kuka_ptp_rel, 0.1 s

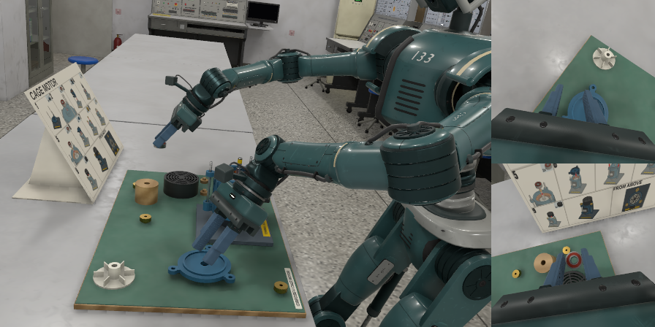R joints 72 43 -82 90 -135 62 57, 630 -232 142, 62 -3 -78, -4 -100 1, 31. L joints 80 45 -104 110 -141 76 100, 518 224 95, 54 22 -81, 38 -93 0, 39. Torso joints 427. Base. Camera 571 962 540, -13 -93 -35, -99 10 11

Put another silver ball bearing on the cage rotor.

R: PTP_REL {A1 1.55, A2 -0.04, A3 -0.75, A4 3.98, A5 0.34, A6 2.60, A7 2.10}
R: GRIP(18.0)
